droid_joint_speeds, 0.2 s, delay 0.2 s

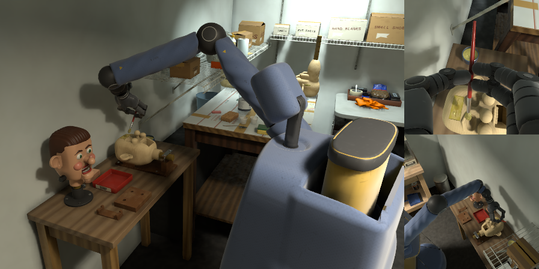R joints 133 1 -143 79 -80 19 -57, 937 -198 240, 28 -61 -74, -91 -41 -1, 0, tips 0 -13 159, 15 10 160, -15 10 161. Torso joints 460. Base. Camera -248 813 813, 55 -73 -41, -79 -61 3

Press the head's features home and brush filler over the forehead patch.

[0.05, -0.16, 0.02, 0.09, 0.02, 0.68, 0.88, 1.00, 0.000, 0.000, 0.000, 0.000, 0.000, 0.000, 0.000, 0.000, 0.000, -0.003, 0.000, 0.000, 0.00]
